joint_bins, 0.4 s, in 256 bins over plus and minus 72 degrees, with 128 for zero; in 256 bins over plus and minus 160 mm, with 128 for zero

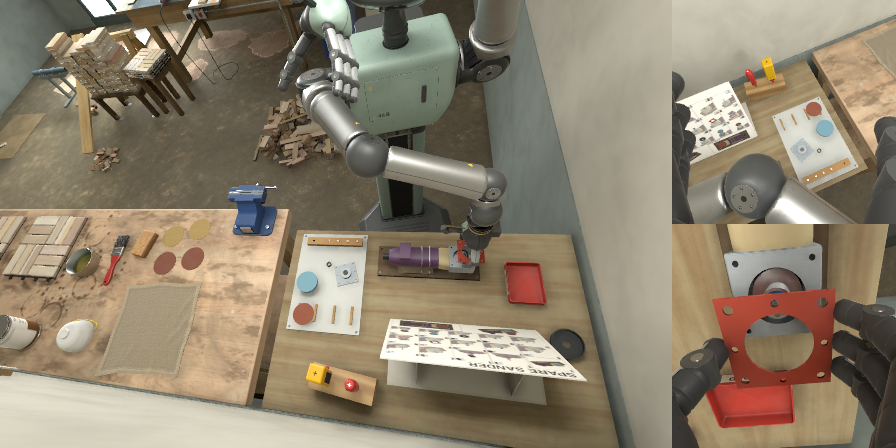R joints 101 -16 -112 71 -70 19 8, 489 144 111, -2 0 -100, -98 19 2, 72, tips 0 -49 145, 23 41 147, 0 41 147, -23 41 147. L joints 163 -1 -82 80 -78 25 -120, 388 -186 707, 69 -39 -61, -58 -80 -15, 126, tips 0 76 145, 23 -74 147, 0 -74 147, -23 -74 147. Torso joints 794. Base. Camera 901 -93 1087, -50 -15 -85, 5 98 -21

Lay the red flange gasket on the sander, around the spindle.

126 134 128 136 130 124 128 116 128 128 128 128 128 128 128 128 128 128 128 128 128 128 128 128 128 128 128 255 128 128 128 128 128 128 128 128 128 128 128 128 128 128 128 128
